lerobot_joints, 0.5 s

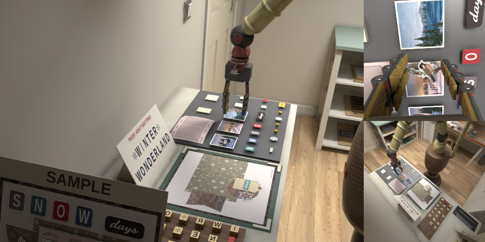R joints 15 24 34 83 -1 39 77, 610 -152 74, -1 -1 -100, -100 2 1, 54. Torso joints 231. Base. Camera 415 1258 729, 24 -86 -45, -96 -29 4
{"j1.pos": 14.6, "j2.pos": 23.9, "j3.pos": 34.0, "j4.pos": 83.1, "j5.pos": -0.6, "j6.pos": 39.0, "j7.pos": 77.0, "grip.pos": 41, "t1.pos": 230.8, "forward.pos": 0.0, "left.pos": 0.0, "turn_left.pos": 0.0}

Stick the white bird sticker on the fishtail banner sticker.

{"j1.pos": 2.8, "j2.pos": 21.5, "j3.pos": 35.3, "j4.pos": 86.1, "j5.pos": 0.1, "j6.pos": 37.2, "j7.pos": 88.2, "grip.pos": 41, "t1.pos": 230.8, "forward.pos": 0.0, "left.pos": -0.1, "turn_left.pos": 0.0}
